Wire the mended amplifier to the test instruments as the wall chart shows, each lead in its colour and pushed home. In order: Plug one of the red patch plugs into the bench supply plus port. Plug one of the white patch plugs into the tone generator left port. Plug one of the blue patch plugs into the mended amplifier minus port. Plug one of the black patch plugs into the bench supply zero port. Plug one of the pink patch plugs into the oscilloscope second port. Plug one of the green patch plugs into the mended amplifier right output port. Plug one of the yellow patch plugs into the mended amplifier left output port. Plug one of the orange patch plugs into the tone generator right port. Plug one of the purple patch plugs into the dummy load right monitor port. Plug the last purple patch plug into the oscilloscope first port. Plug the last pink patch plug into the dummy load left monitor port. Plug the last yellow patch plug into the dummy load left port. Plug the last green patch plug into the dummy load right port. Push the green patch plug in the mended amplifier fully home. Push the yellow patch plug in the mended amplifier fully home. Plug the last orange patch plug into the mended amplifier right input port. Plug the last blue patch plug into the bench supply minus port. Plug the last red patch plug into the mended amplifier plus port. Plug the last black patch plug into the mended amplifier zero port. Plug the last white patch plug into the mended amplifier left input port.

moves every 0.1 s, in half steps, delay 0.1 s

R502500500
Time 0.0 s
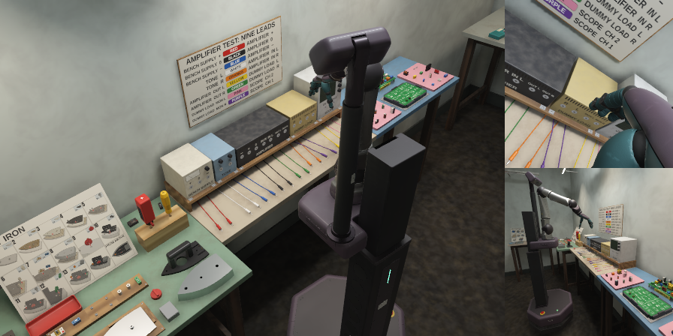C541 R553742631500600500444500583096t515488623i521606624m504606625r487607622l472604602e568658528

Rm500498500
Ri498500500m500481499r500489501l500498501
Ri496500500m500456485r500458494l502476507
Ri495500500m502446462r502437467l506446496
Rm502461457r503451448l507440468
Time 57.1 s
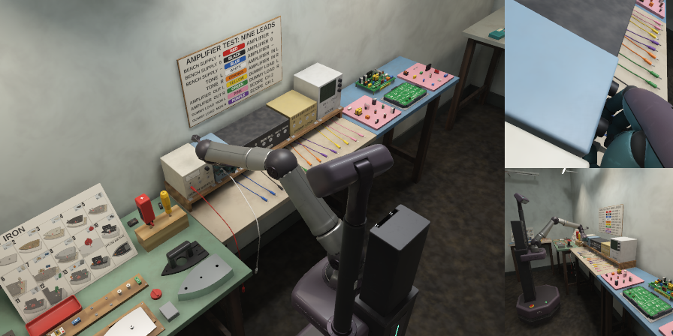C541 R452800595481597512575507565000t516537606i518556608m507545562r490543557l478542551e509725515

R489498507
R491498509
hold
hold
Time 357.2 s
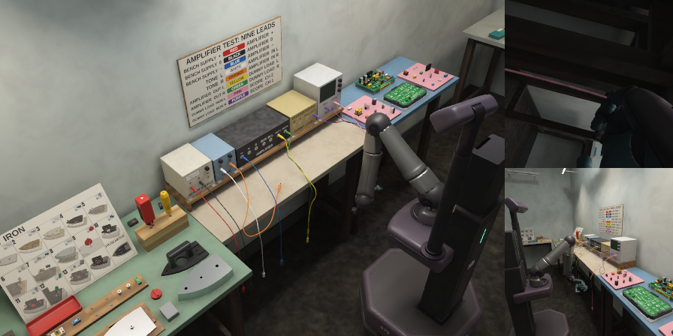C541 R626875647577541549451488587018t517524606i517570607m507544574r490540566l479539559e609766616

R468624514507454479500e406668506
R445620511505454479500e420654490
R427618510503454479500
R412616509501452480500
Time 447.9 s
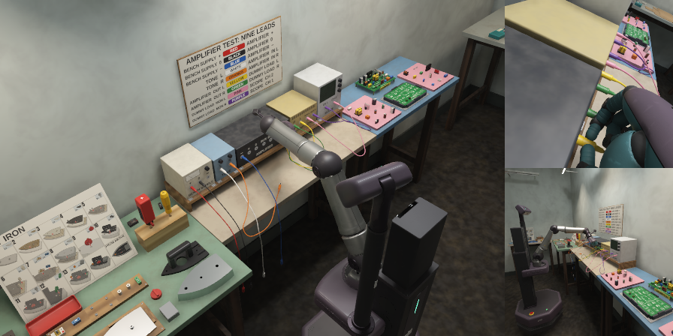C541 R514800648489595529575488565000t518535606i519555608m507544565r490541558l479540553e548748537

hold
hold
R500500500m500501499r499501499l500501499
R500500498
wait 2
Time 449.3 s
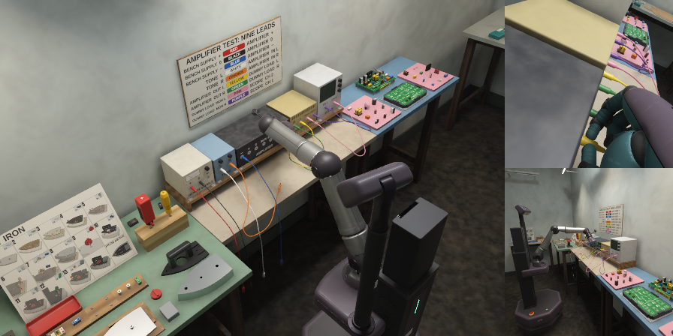C541 R514800648490595529575488565000t516536606i519555608m507545563r490543556l478542551e547749538

R486502502
R486502504
R487502506
R489502507
Rt505519488i505480486
R489502507
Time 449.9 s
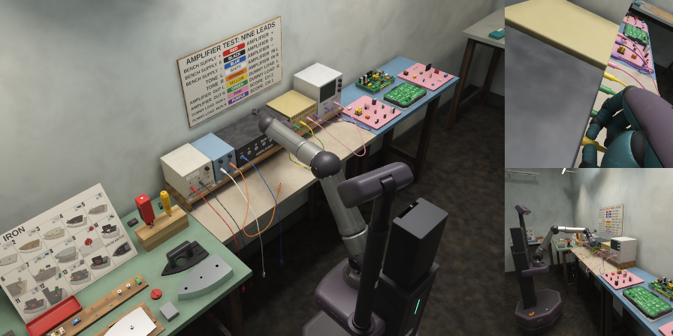C541 R513800648490595530575488565000t516536606i519555609m507545563r490543556l478542551e547749539

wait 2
R494502503
R500500500
hold
R500500500t504515491i504484489
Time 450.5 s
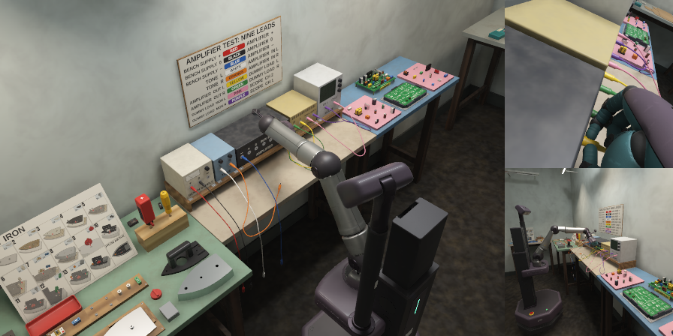C541 R513800648489595530575488565000t515537606i519555609m507545563r490543556l478542551e547749538

Rt501505497i501494497
Rt500499500i500501500
Rt500497500i500503500
Rt500495500i499505500
Rt501492502i499508499m500499505r500498504l500498504
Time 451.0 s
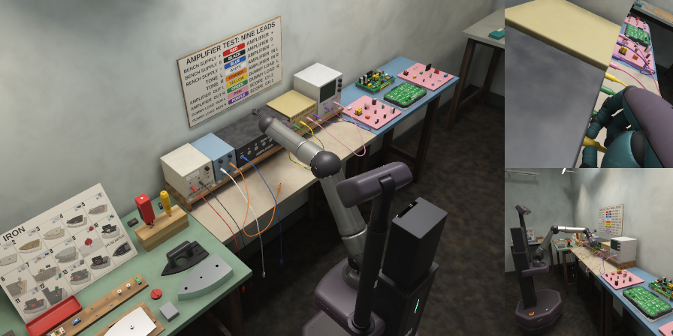C541 R513800649489595529575488566003t515533605i518559609m507545563r490543556l478542551e547749538

Rt502496501i499507499m500499506r500499504l500499503
Rt502500500i500503499m500500506r500500505l500498506
R504496498m500500506r500499504
R507486493i500499500m500500505r500499504l501499504
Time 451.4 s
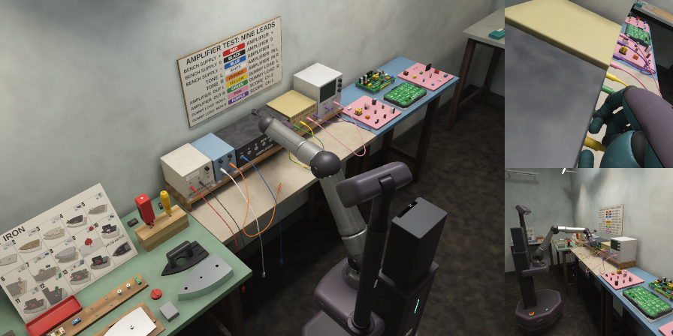C541 R513800648489595529575488566009t517530606i518565608m507544569r490542561l478540556e547749538

R511472489r500498503
R518462482498500502500m500500502r500500502
R523460475497500504500r500500502l500500501
R528462468493500509500
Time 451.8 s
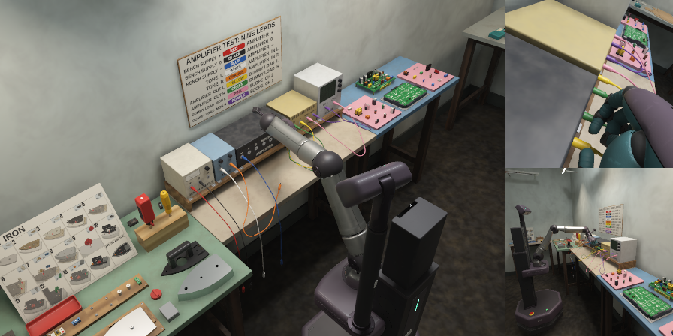C541 R515796646489595529575489566008t517531606i518564608m507544574r490540565l479539559e549746536

R534466463490500513500
R543470456486500520500
R546476452483500524500
R537482461486500520500
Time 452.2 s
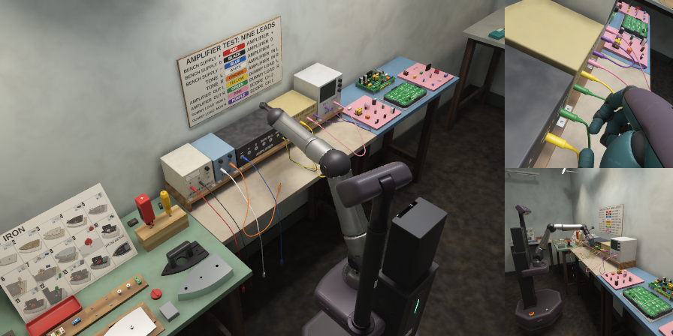C541 R521791640480595523575500566008t517531606i518564608m507544574r490540566l478539560e556741531

R521490475
hold
R505498495498500502500
R504498498
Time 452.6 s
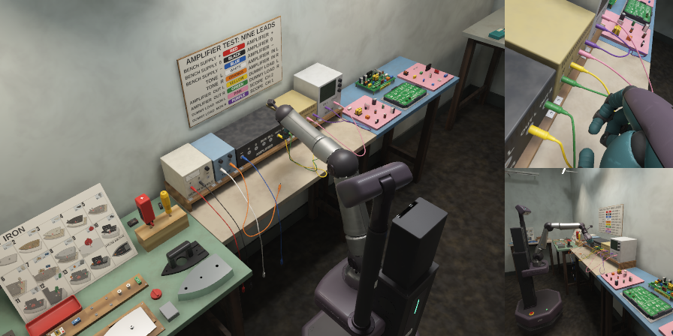C541 R523790637475595519575506566008t517531606i518564608m507544574r490540566l478539560e559740529

hold
R501500494498502500500
R494504469498516500500
R486510439496530501500
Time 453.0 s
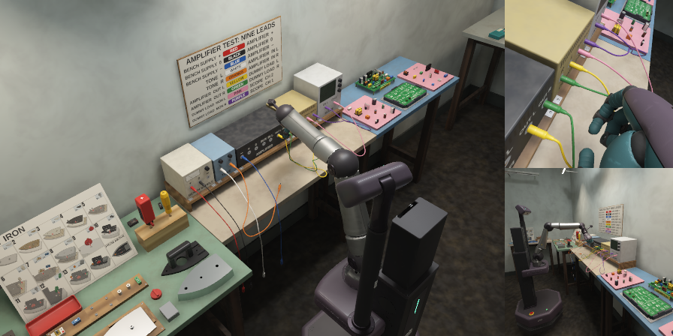C541 R523790636475595519575507565008t517531606i518564608m507544574r490540566l478539560e560740528

R479514414494542501500
R477516404494548501500
R477518400492552499500
R477518400492552499500
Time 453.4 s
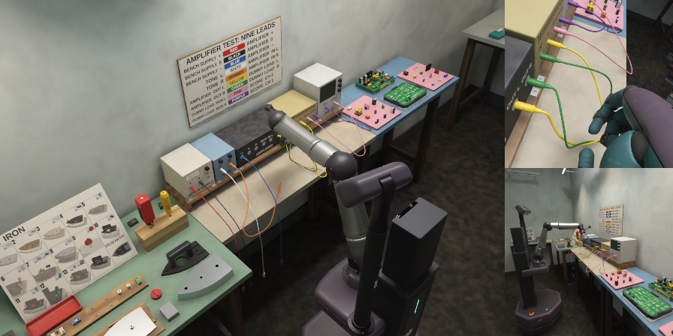C541 R520792624478595521587509548008t517531606i518564608m507544574r490540566l478539560e558739524

R475524402492550499500e482502488
R473532405492548499500e483502492
R472546411492546499500
R471560415494544499500
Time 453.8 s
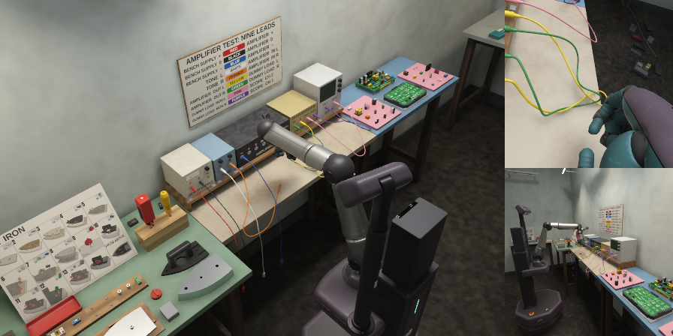C541 R516798607485596523598510519008t517531606i518564608m507544574r490540566l478539560e554738521

R468574422494542501500
R466582426494540501500
R464590428494540501500
R467586432494536501500
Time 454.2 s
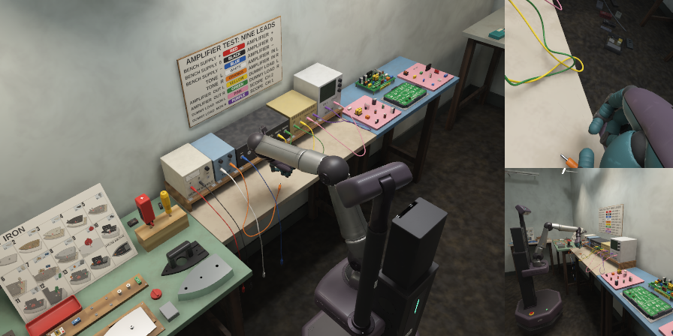C541 R511808597490597523599511499008t517531606i518564608m507544574r490540566l478539560e551740521

R477564451496526501500
R488536471
hold
hold
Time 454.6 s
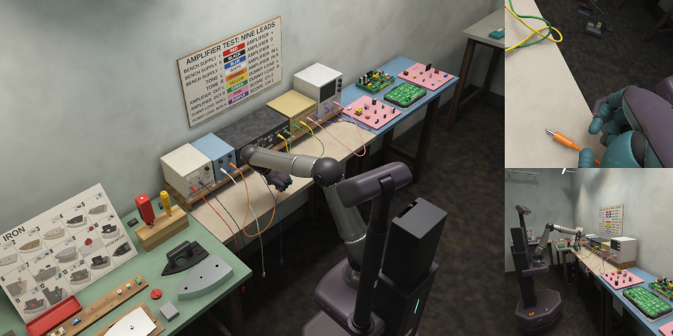C541 R507818589493597522598511485008t517531606i518564608m507544574r490540566l478539560e546742522

hold
hold
R504510514502504498500
R507520525504508498500
R508530531505510495500
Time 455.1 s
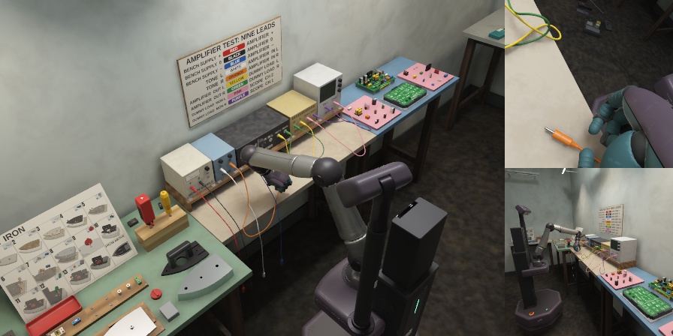C541 R507818589493597522598510485008t517531606i518564608m507544574r490540566l478539560e546742522

R510532529506508497500
R509530521504506498500
R506528513
R503524506
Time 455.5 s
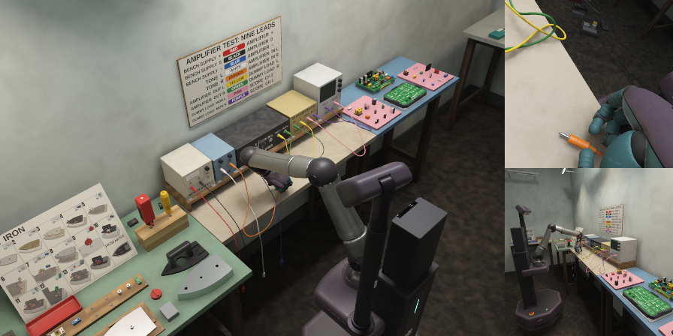C541 R508823594496597525598509480008t517531606i518564608m507544574r490540566l478539560e542744525

R502520502
R502514500
hold
R502502500
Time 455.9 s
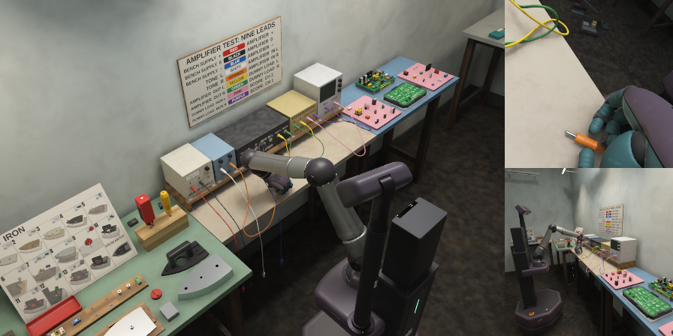C541 R509827595497597525598509480008t517531606i518564608m507544574r490540566l478539560e541745526

hold
Rt500504500i500495500
hold
Rt500504500i500495500
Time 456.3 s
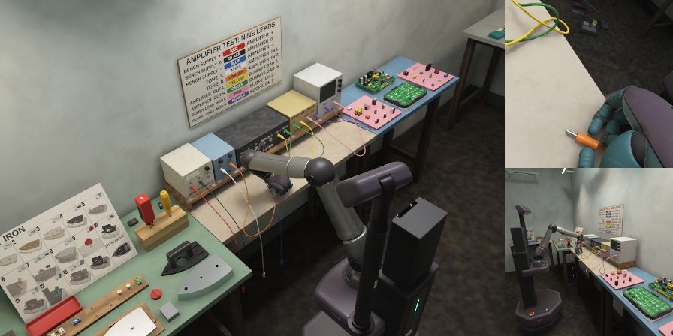C541 R509827595497597525598509480005t517532606i518561608m507544574r490540566l478539560e541746527

Ri500495500
Ri500495500
Rt500497500i500499500
Rt500500499i500499498m500500499r500500499
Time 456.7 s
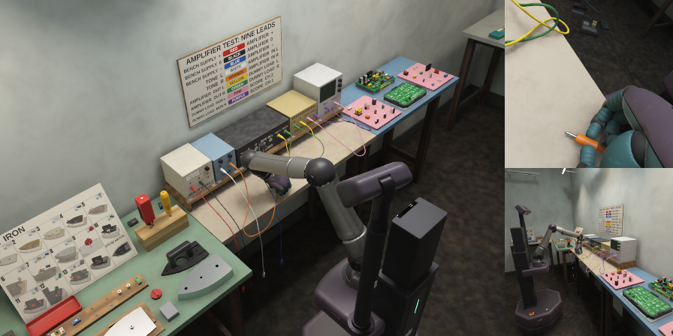C541 R509827595497597525598509480001t517535606i518557608m507544574r490540566l478539560e541746526

Rt501503498i501497497m500500497r500500497l501500498
Rt501506497i501494497
Rm500500497r500500497l501501497
Rt500505498m500500497r500500497
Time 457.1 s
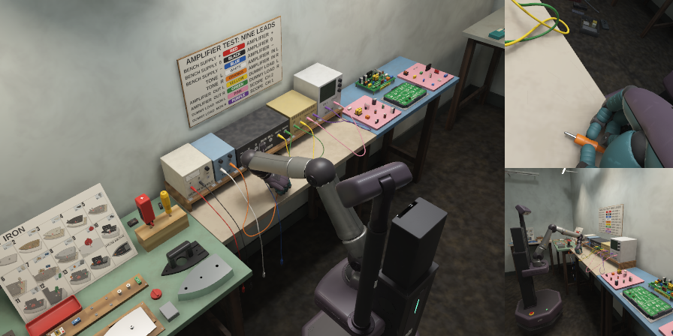C541 R509827595497597525598509480000t518535605i519556607m507544571r490540563l479539558e541746527

Ri501494497m500500497r500500497l501500498
Rm500500497r500500497l500500498
Rm500500497l500500498
Rt500506498m500500497r500501497l500500498
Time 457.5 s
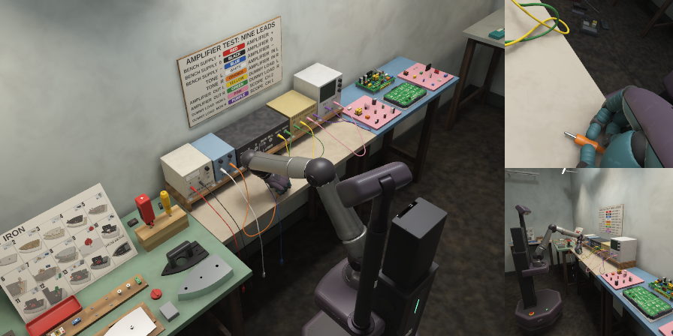C541 R509827595497597525598509480000t518535606i519555607m507544568r490540560l479540555e541746527

hold
Rm500500497r500501498l500501498
R502490500500498500500
R502472502502496500500
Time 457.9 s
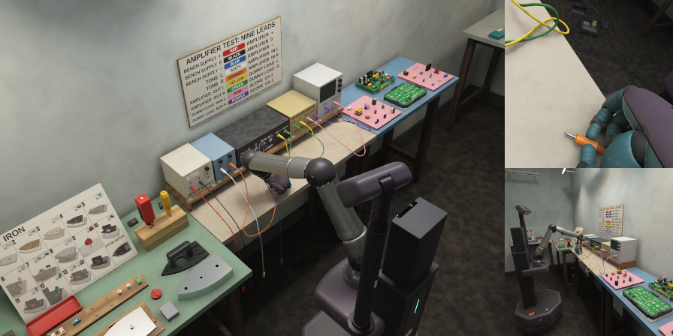C541 R509827595497597525598509480000t518535606i519555608m507544564r490541557l479540552e541746526

R503452508502490500500m500501499r499501499l500501499
R504438516504482499500
R507432525506474499500
R508430533510466499500
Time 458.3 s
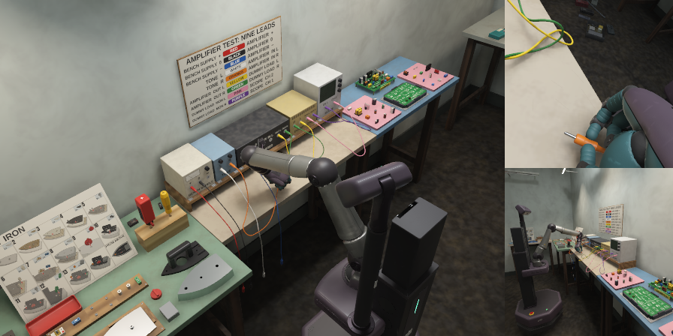C541 R509820596495596526599509486000t518535606i519555608m507545563r490542556l478541551e543744525

R509430539512458498500
R510434543512454498500
R508442545512452498500
R504452548510450499500e537484489
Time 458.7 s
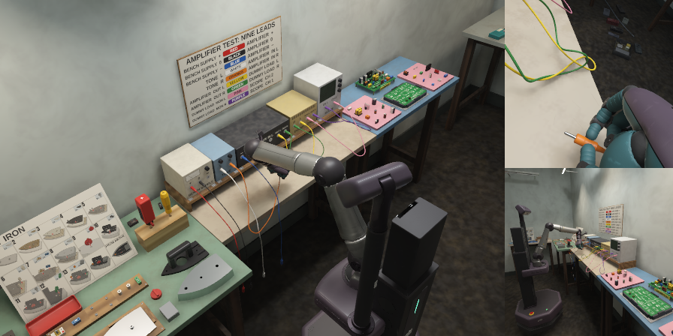C541 R509810603490595530599508508000t518535606i519555608m507545563r490542556l478542551e547741522

R502462550510450501500
R499472551508450503500
R499476553508450503500
R497480553508450503500
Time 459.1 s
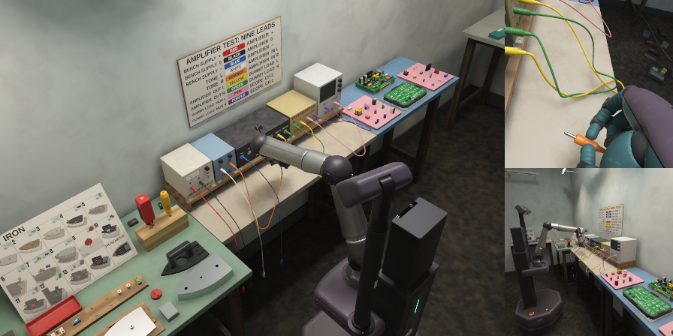C541 R509804611481593530593508535000t518535606i519555608m507545563r490542556l478542551e553739520

R497480553508450503500
R497482553509450505500
R497482543506458503500
R500488528
